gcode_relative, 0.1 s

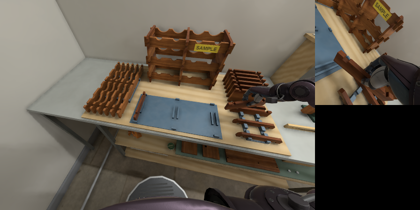R 434 -438 943, 1 -1 -100, 100 7 0, 6, tips 12 31 104, 19 50 105, 5 50 105, -9 35 47, -18 35 43. Base. Head -3 51. Camera 126 -8 1340, 63 -4 -78, -6 -100 0

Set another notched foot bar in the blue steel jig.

G91 G1 X2.4 Y16.6 Z0.3 A0.4 B0.0 C3.9 S0.0
